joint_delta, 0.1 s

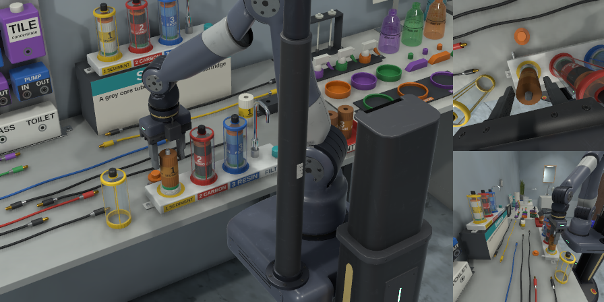R joints -37 21 106 0 53 -145, 341 216 918, 0 0 -100, 5 -100 0, 57. Torso joints 461. Base. Camera -965 821 1949, 70 -41 -58, -52 -86 -2

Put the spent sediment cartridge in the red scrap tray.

R500501500500500500460 B500500500
